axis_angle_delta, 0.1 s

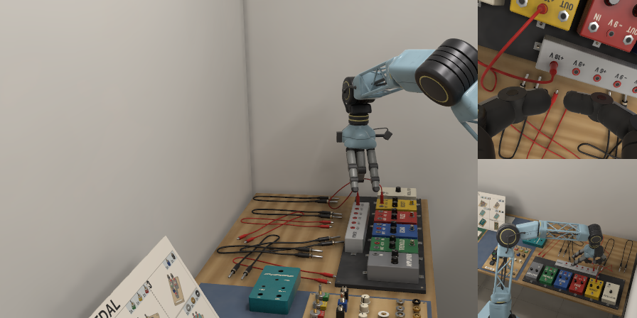R 665 -256 140, 2 3 -100, -42 91 2, 12, tips 0 -19 158, 30 124 157, 0 16 160, -30 125 157. Base. Camera 241 1500 722, 41 -87 -27, -91 -41 -5

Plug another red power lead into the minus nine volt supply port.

position: 3.7 3.1 -0.6; rotation: 0.15 0.32 -0.94 3.2; thumb: 0.0 0.0 0.0; index: 0.0 0.0 0.0; middle: 0.0 0.0 0.0; ring: 0.0 0.0 0.0
base: 0.0 0.0 0.0
